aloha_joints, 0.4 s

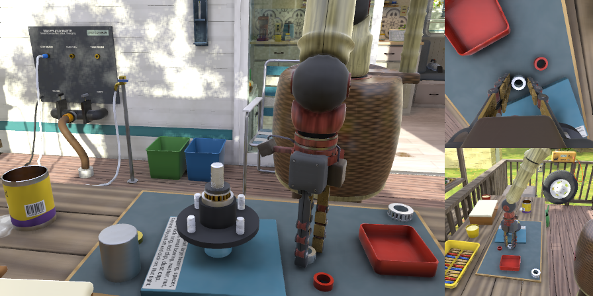R joints 4 32 39 83 0 27 -81, 600 -36 36, 0 0 -100, 98 -22 0, 42. Torso joints 265. Camera 1137 -26 400, -90 -27 -34, -28 96 -1
[0.066, 0.552, 0.680, 1.442, 0.004, 0.463, -1.419, 0.32, 0.265]

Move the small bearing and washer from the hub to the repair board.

[0.068, 0.551, 0.680, 1.442, 0.004, 0.463, -1.422, 0.34, 0.265]
